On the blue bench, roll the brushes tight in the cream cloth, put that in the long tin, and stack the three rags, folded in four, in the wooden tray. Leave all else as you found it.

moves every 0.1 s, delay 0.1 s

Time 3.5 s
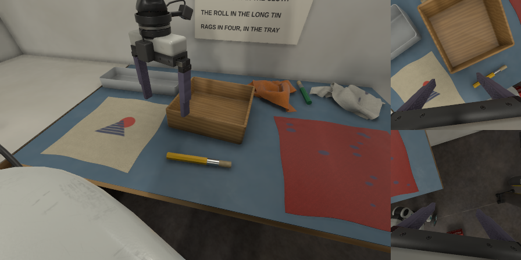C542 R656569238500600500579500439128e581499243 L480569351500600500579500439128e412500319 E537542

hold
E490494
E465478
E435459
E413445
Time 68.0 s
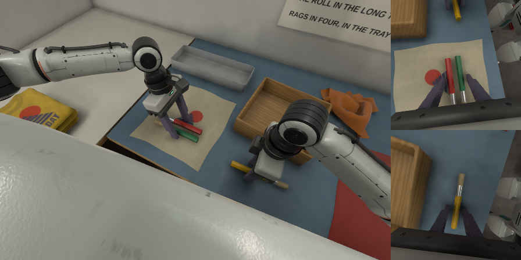C558 R540629292495600503456500410040e598584244 L488628330523597487452500412066e402556315 E522558

L500500500500500500497
R500500500500500500497
L500500500500500500497
R500500500500500500497
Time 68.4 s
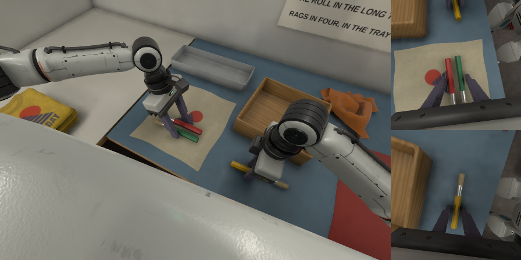C558 R540629292495600503456500410034e598584244 L488628330523597487452500412057e402556315 E522558

L500500500500500500497
R500500500500500500497
L500500500500500500497
R500500500500500500497
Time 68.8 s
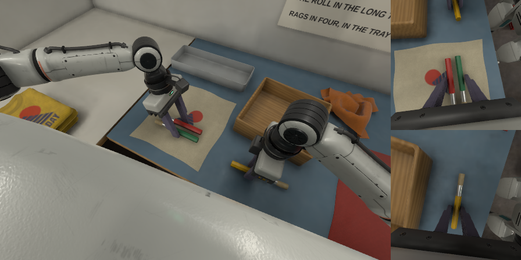C558 R540629292495600503456500410028e598584244 L488628330523597487452500412051e402556315 E522558

L500500500500500500497
R500500500500500500497
L500500500500500500497
R500500500500500500497
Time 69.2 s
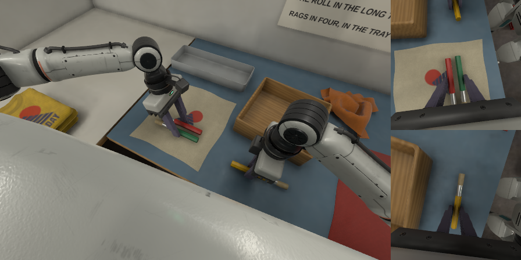C558 R540629292495600503456500410022e598584244 L488628330523597487452500412045e402556315 E522558

L500500500500500500497
R500500500500500500497
L500500500500500500497
R500500500500500500497
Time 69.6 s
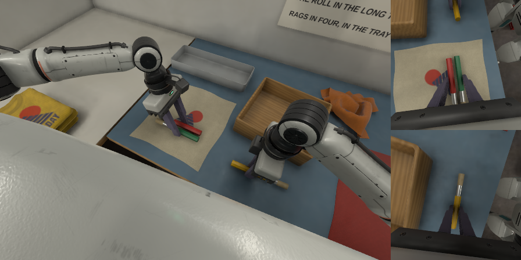C558 R540629292495600503456500410017e598584244 L488628330523597487452500412039e402556315 E522558

L500500500500500500497
hold
L500500500500500500496
hold
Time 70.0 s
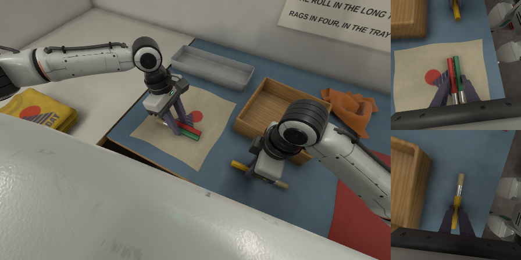C558 R540629292495600503456500410017e598584244 L488628330523597487452500412035e402556315 E522558

R500500500500500500497
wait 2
R500496500 L500500500500500500504
R500492500 L500500500500500500509
R500490500
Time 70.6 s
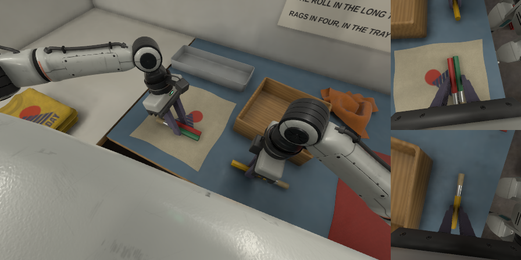C558 R540628292495600503456500410017e598584244 L488628330523597487452500412034e402556315 E522558

R500489500 L500500500500500500514
R500488500
R500487500 L500499500
R498485500500497500500 L499494500
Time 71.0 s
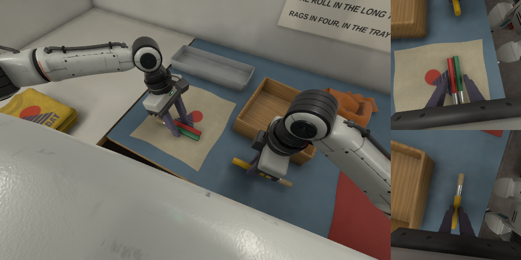C558 R540623292495600503456500410017e598583246 L488628330523597487452500412048e402556315 E522558

R496483499500493500500e504485511 L498488501
R494481499501489499500e507477515 L496482501
R493480499501486499500e506476516 L495478502
R492483500500484500500e505477515 L494479502
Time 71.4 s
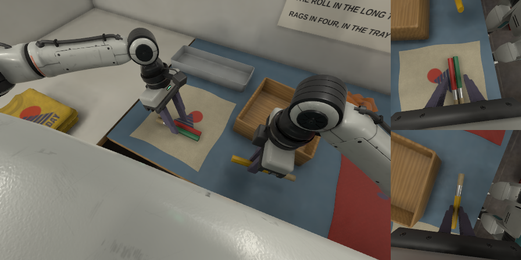C558 R538614292495600503470502404017e600575253 L487621331523597488452500412048e400554315 E522558

R493488501500483500500e505477513 L494484502
R494493502501484500500e505479510 L495491501
R494497503501485500500e505480508 L495496501
R495498503500485499500e504481508 L496498501
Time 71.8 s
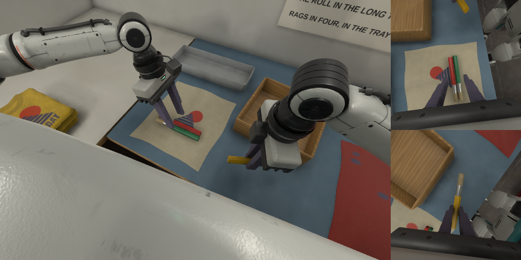C558 R535610293495600503495503400017e602565258 L484616331523597487452500412048e398551314 E522558

R495498503500485499500e502482508 L496498500
R495498504501485500500e500487506 L495498499
R495498504501485500500 L495498499
R495499504500484499500 L495499499
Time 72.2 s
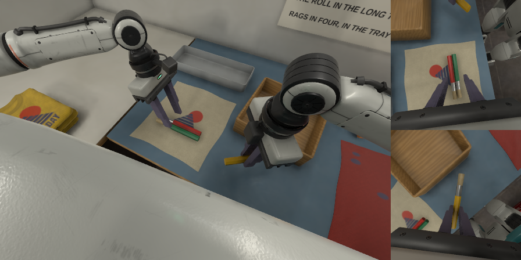C558 R533609294496600503519503402017e602559261 L482615331523597487452500412048e396551313 E522558

R495499505500484499500 L495499500
R495499505501484499500 L495499500
R495499505501484500500 L495499499
R495499505500484500500 L495499498
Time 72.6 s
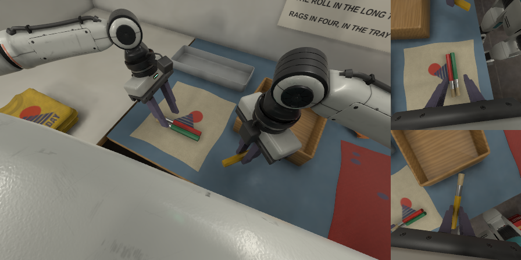C558 R531609296496600502540504408017e600558263 L480614331523597487452500412048e395550312 E522558

R496499505500483499500 L495498499500501500500
R496499506501483499500 L495498499
R495498506501483499500 L495499498
R495499505500483499500 L495499498
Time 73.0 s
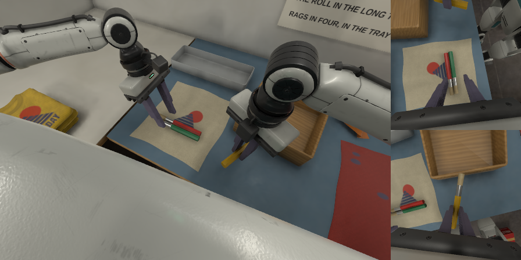C558 R528608299497600502565503424017e597556266 L478614330523597487451500413048e393549310 E522558

R496499505500483499500 L495499499
R496499506500483499500 L495500499
R496500506500483499500 L495500498501501500500
R495500506500483499500 L495499498
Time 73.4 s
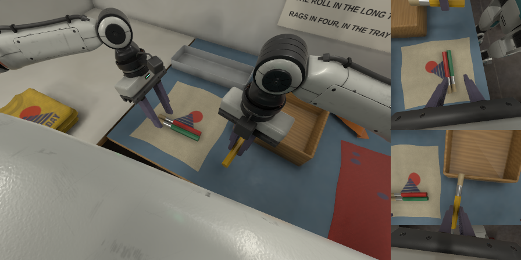C558 R527608301498600501581502441017e595555268 L476614330523597487451500413048e391548309 E522558

R495499506500483499500 L495499499
R495499506500483499500 L496500499
R495500506501482500500 L496500499
R495500506501482500500 L496499499
